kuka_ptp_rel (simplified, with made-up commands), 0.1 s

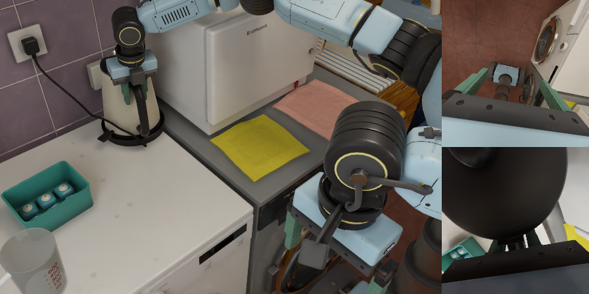R joints -44 109 13 57 113 -70 -102, 354 -729 154, -3 -13 -99, -97 24 0, 33. L joints 109 1 -91 62 108 -98 63, 486 -35 326, 0 0 -100, 0 -100 0, 110. Torso joints 331. Camera 792 105 812, -49 -56 -67, -76 66 1

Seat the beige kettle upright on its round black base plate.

R: PTP_REL {A1 -0.17, A2 0.28, A3 0.00, A4 -0.20, A5 0.04, A6 -0.20, A7 -0.05}
R: GRIP(73.4)
L: PTP_REL {A1 0.00, A2 0.06, A3 0.01, A4 0.07, A5 0.00, A6 0.01, A7 0.01}
